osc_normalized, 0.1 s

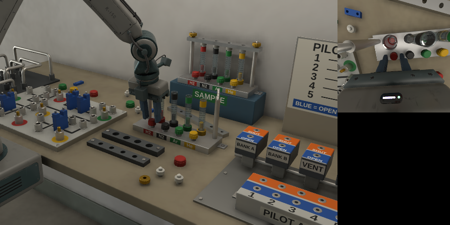R 475 -254 906, 17 0 -99, 0 -100 0, 33. Base. Camera -357 -849 1369, 77 49 -40, 55 -83 3

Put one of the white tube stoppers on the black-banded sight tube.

[0.004, 0.047, 0.074, 0.000, 0.000, 0.000, 0.39, 0.000, 0.000, 0.000]
